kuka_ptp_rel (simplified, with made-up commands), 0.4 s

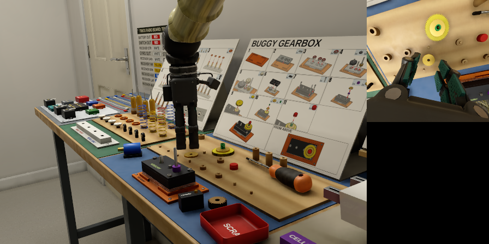R joints 99 18 61 78 -75 -66 -75, 853 -2 45, 0 0 -100, -76 -65 0, 46. Torso joints 710. Camera 213 -556 291, 73 64 -24, 65 -76 -6

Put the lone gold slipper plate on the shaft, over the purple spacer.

PTP_REL {A1 -0.22, A2 -0.01, A3 -0.14, A4 -0.22, A5 -0.05, A6 0.19, A7 -0.18}
